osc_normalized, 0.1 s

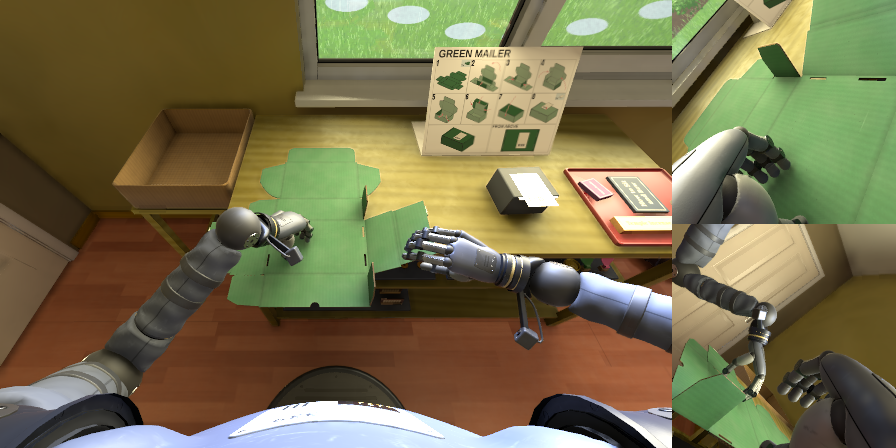R 374 -165 110, 42 64 -64, 5 69 72, 50, tips 15 14 124, 21 79 125, 4 79 125, -12 80 122, -27 82 109. L 460 96 17, 0 0 -100, -84 55 0, 50, tips 15 -15 124, 21 -80 126, 4 -80 125, -12 -80 122, -28 -82 109. Base. Head 0 54. Camera 121 -1 587, 58 0 -81, 0 -100 0

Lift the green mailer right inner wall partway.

[0.019, 0.053, 0.006, -0.063, 0.023, -0.040, -0.04, 0.000, 0.000, 0.000, 0.000, 0.000, 0.000, 0.000, 0.000, 0.000, 0.000, 0.000, 0.000, 0.000, 0.000, 0.000, 0.000, 0.000, 0.000, 0.000, 0.000, 0.000, -0.02, 0.000, 0.000, 0.000, 0.000, 0.000, 0.000, 0.000, 0.000, 0.000, 0.000, 0.000, 0.000, 0.000, 0.000, 0.000, 0.000, 0.000, 0.000, 0.000, 0.000]
